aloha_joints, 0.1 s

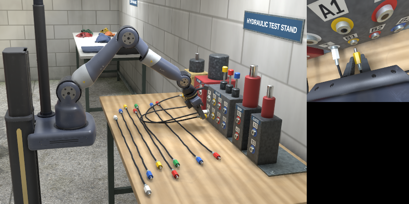R joints 5 53 70 7 28 -11, 708 -45 65, 49 1 -87, 1 -100 -1, 20. Torso joints 515. Base. Camera 47 -1688 694, 23 92 -30, 97 -23 2
[0.089, 0.917, 1.217, 0.115, 0.493, -0.186, 0.18, 0.515, 0.000, 0.000, 0.000]

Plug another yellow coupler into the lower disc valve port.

[0.090, 0.941, 1.171, 0.111, 0.515, -0.183, 0.00, 0.515, 0.000, 0.000, 0.000]
